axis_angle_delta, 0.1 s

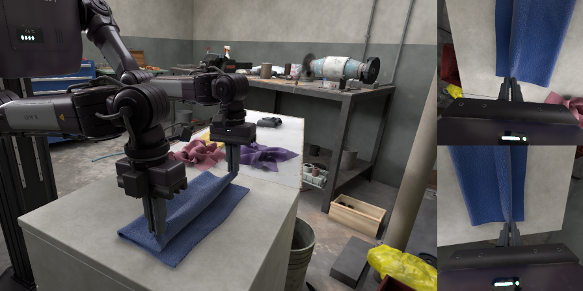R 642 -178 864, 9 0 -100, 100 -4 9, 4. L 659 119 863, 9 0 -100, -100 4 -9, 4. Base. Camera 901 -492 1160, -40 85 -34, 90 44 4

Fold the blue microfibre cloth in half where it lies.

right position: 0.9 -0.1 -1.7; rotation: -0.04 1.00 0.00 2.2; gripper: 0.4
left position: 0.9 0.0 -1.6; rotation: -0.04 1.00 0.00 2.2
base: 0.0 0.0 0.0
